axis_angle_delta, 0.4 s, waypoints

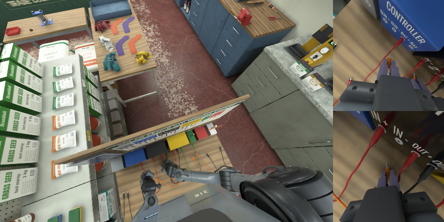R 153 31 17, 25 26 -93, 73 -68 1, 11. L 137 179 87, 30 20 -93, 55 -83 0, 11. Base. Camera 213 -19 1060, 34 -12 -93, -33 -94 0

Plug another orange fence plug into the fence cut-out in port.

right position: -3.9 1.7 3.7; rotation: 0.14 0.86 0.49 0.2; gripper: 0.0
left position: -1.4 -0.7 2.4; rotation: -0.16 0.29 -0.94 6.8; gripper: 0.0
base: 0.0 0.0 0.0
